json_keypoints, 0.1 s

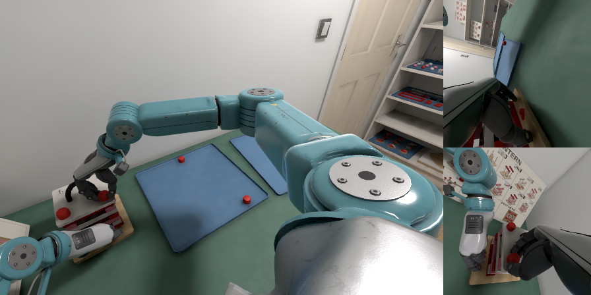R 557 -227 142, 0 -1 -100, 82 57 -1, 18, tips 15 31 124, 23 64 125, 6 65 125. L 540 -167 23, 46 -22 -86, 40 92 -2, 46, tips 10 -5 123, 13 -89 125, 6 -43 73. Base. Head -59 37. Camera 118 -74 560, 41 -68 -60, -86 -52 0
{"right": {"points": [557.0, -225.7, 262.2, 541.0, -237.6, 142.4, 572.2, -215.9, 142.1], "thumb": [15.0, 31.1, 123.7], "index": [23.4, 63.8, 124.9], "middle": [6.2, 64.6, 124.6]}, "left": {"points": [484.5, -141.0, 126.3, 553.2, -136.9, 22.6, 526.8, -197.5, 23.8], "thumb": [10.1, -4.9, 123.5], "index": [12.7, -88.7, 125.4], "middle": [6.4, -43.3, 72.9]}, "base": [0.0, 0.0, 0.000], "head": [-1.028, 0.649]}

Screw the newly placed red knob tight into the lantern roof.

{"right": {"points": [558.5, -226.3, 262.2, 546.8, -228.4, 142.2, 569.2, -224.3, 142.2], "thumb": [16.1, 42.0, 120.7], "index": [22.6, 59.5, 123.8], "middle": [6.0, 59.1, 122.8]}, "left": {"points": [484.6, -139.8, 117.4, 552.1, -134.5, 13.1, 526.0, -194.5, 13.6], "thumb": [15.5, -5.2, 124.0], "index": [15.4, -87.5, 125.6], "middle": [6.4, -43.4, 72.4]}, "base": [-0.1, -0.2, 0.000], "head": [-1.025, 0.649]}
